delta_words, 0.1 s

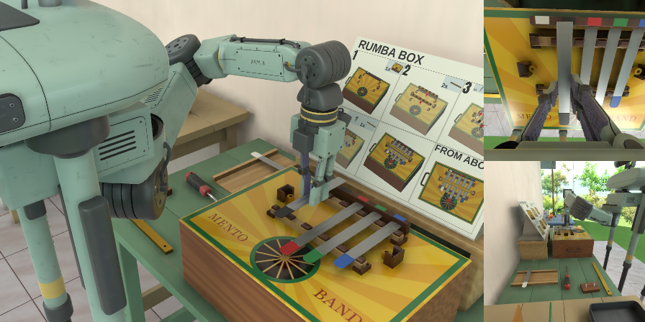R 130 506 769, -1 100 0, 67 0 -74, 21. Base. Camera 737, 0 50 87, 100 0 0

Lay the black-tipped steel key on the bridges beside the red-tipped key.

R right 1 down 17 near 3 cw 1 close 21 B500500500
